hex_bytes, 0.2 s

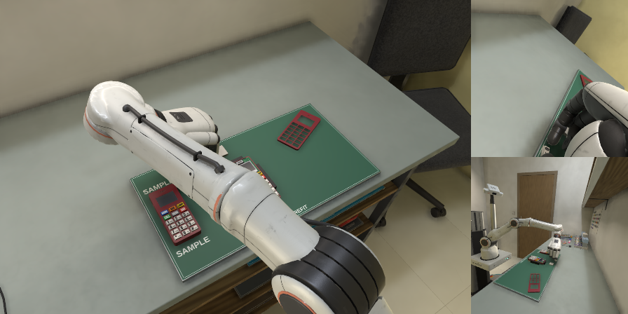R -75 675 548, 5 100 5, 78 -7 63, 4, tips 24 48 155, 25 86 157, 9 62 105, -14 57 93, -30 55 85. Base. Camera 688, 3 77 63, 100 -5 0

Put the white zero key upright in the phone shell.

8017FB824800800800F92800800800800800800800800800800800800800800800800800800
